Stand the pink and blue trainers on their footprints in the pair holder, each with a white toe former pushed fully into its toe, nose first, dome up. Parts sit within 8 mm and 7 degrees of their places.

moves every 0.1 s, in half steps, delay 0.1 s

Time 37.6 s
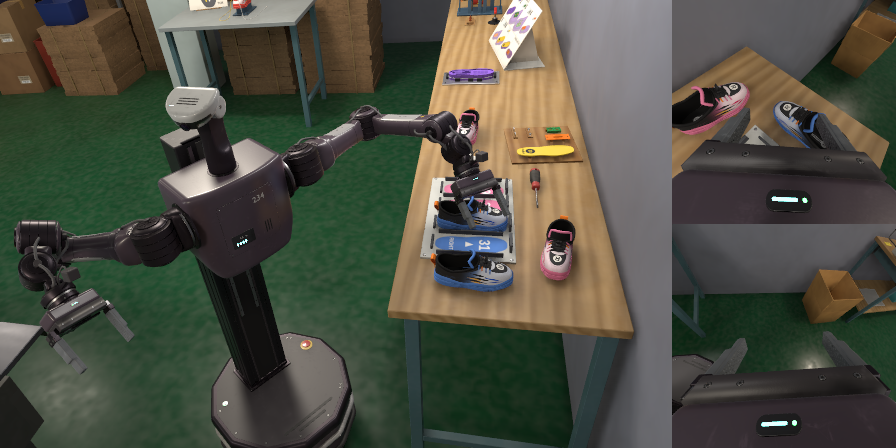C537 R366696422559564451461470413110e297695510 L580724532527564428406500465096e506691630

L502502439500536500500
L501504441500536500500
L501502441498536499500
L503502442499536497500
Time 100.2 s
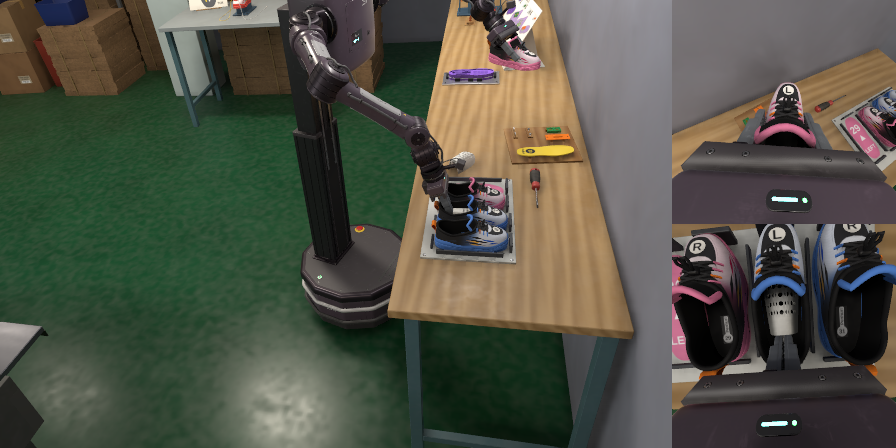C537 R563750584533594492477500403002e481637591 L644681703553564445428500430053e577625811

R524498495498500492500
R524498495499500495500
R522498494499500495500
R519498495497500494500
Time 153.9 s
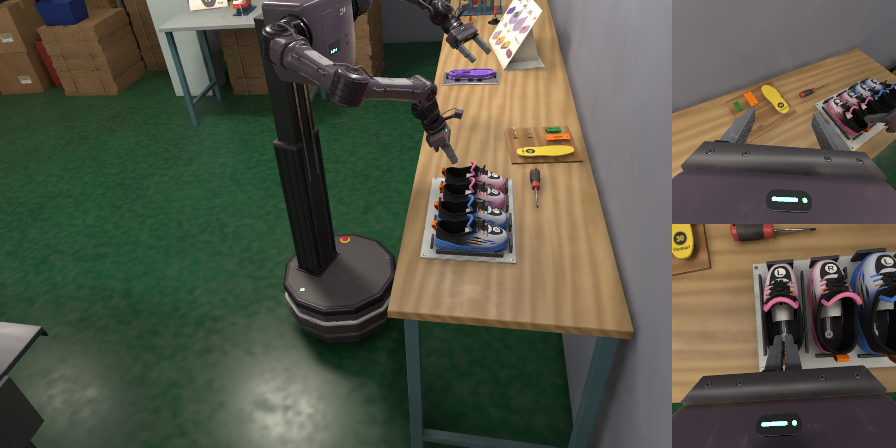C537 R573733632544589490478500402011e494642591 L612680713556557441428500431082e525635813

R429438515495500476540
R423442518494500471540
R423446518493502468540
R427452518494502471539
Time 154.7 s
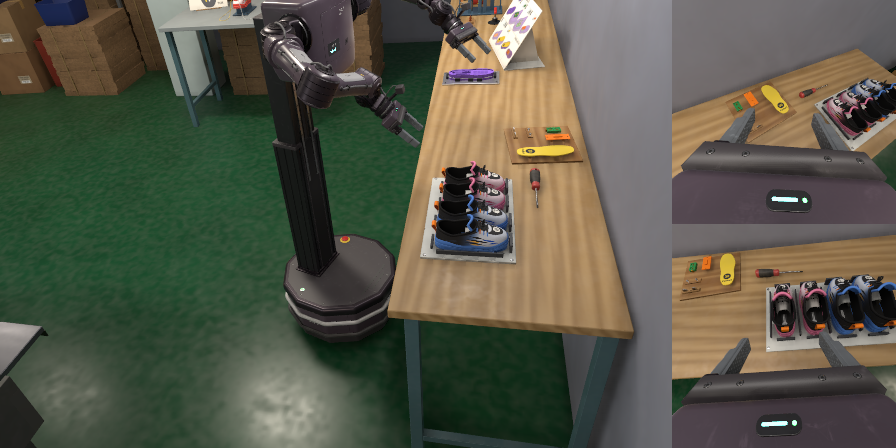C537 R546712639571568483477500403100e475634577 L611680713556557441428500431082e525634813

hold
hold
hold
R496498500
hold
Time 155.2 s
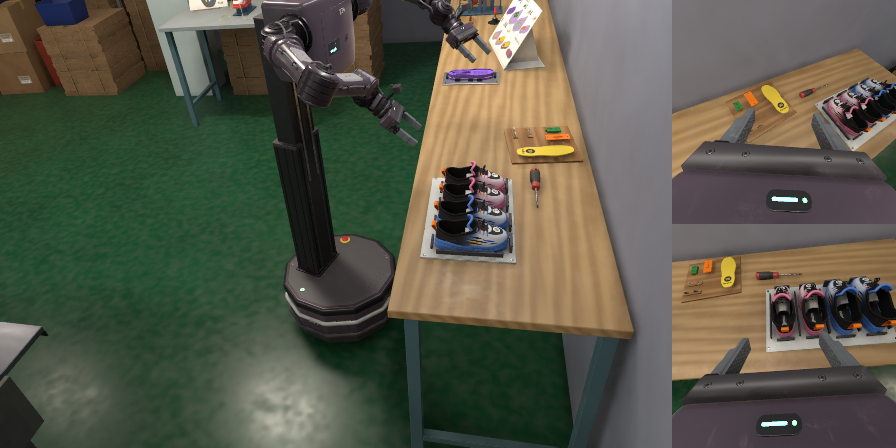C537 R545711639572567482477500403100e474633577 L612680713556557441428500431082e525634813

hold
hold
hold
hold
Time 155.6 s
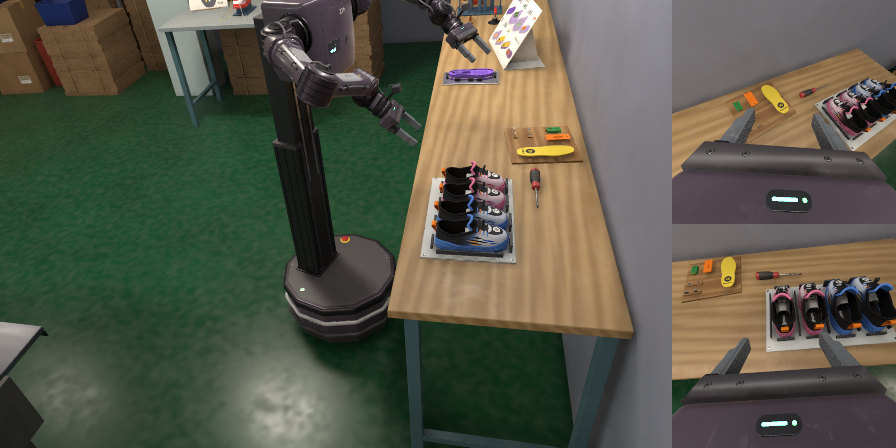C537 R545711639572567482477500403100e474634577 L611680713556557441428500431082e525634813

hold
hold
hold
hold
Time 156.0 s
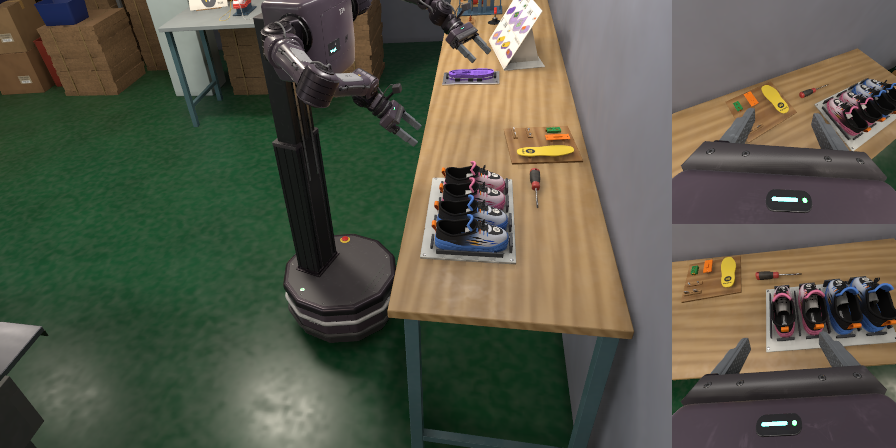C537 R545711639572567482477500403100e474634577 L612680713556557441428500431082e525634813

done
